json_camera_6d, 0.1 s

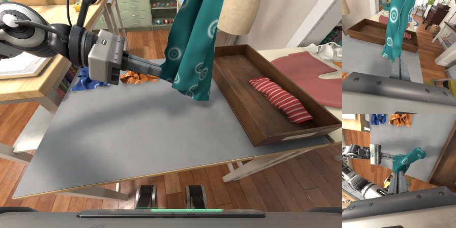R 84 -237 150, -39 61 69, 77 -19 61, 2. L -36 -103 284, 90 13 42, 17 78 -60, 2. Base. Head 0 53. Camera 353, 0 -61 -80
{"right": {"position": [0.084, -0.237, 0.150], "rotation": [-0.505, -0.768, 0.395, 0.771, -0.195, 0.606], "gripper": 0.002}, "left": {"position": [-0.036, -0.103, 0.284], "rotation": [0.404, -0.611, -0.681, 0.172, 0.782, -0.600], "gripper": 0.002}, "base": [0.000, 0.000, 0.000], "head": [0.001, 0.920]}

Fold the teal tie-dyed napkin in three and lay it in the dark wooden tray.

{"right": {"position": [0.086, -0.231, 0.150], "rotation": [-0.592, -0.739, 0.322, 0.706, -0.282, 0.649], "gripper": 0.005}, "left": {"position": [-0.054, -0.101, 0.273], "rotation": [0.459, -0.600, -0.655, 0.172, 0.783, -0.598], "gripper": 0.000}, "base": [0.000, 0.000, 0.000], "head": [0.001, 0.920]}
